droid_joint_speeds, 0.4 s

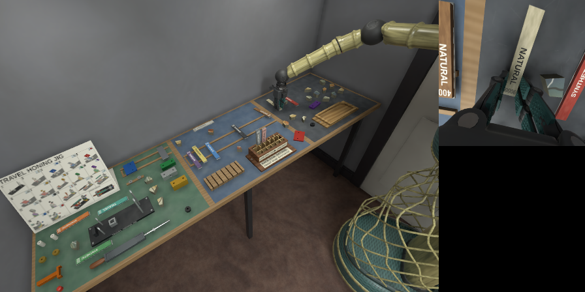R joints 84 27 61 59 102 59 55, 929 -263 22, 2 -1 -100, -43 -90 0, 24. Torso joints 829. Base. Camera 415 940 954, 49 -52 -71, -80 -59 -11

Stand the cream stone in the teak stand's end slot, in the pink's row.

[0.12, 0.06, 0.02, 0.12, 0.04, 0.11, -0.09, 0.87, 0.000, 0.000, 0.000, 0.000]
